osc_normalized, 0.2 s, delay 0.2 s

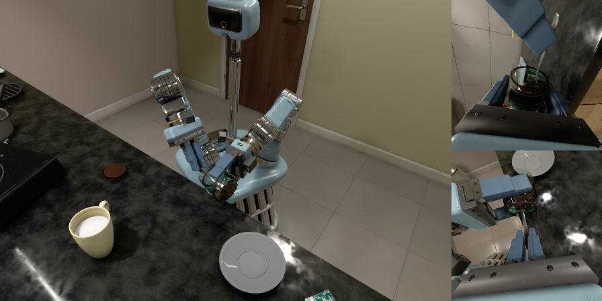R 415 -401 87, 58 10 -81, 17 -99 0, 12. L 501 -387 83, 37 -91 -21, -5 20 -98, 70. Camera 964 -658 611, -67 42 -62, 52 86 2

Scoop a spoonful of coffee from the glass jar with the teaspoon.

[0.003, 0.007, -0.048, 0.040, -0.222, 0.000, 1.00, 0.000, 0.000, 0.000, 0.000, 0.000, 0.000, -0.29]
